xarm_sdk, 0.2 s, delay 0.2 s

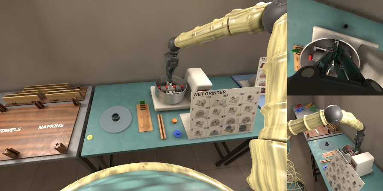R 863 -282 1037, 0 1 -100, -2 -100 -1, 5. Base. Camera 130 -10 1616, 68 -8 -72, -12 -99 0
arm.set_servo_cartesian([863.1, -282.5, 1037.4, -179.6, 0.0, -1.4])
arm.set_gripper_position(36)
base.move(0.0, 0.0, 0.0)

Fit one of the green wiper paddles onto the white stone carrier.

arm.set_servo_cartesian([862.4, -282.9, 1028.9, -179.5, -0.2, -1.2])
arm.set_gripper_position(0)
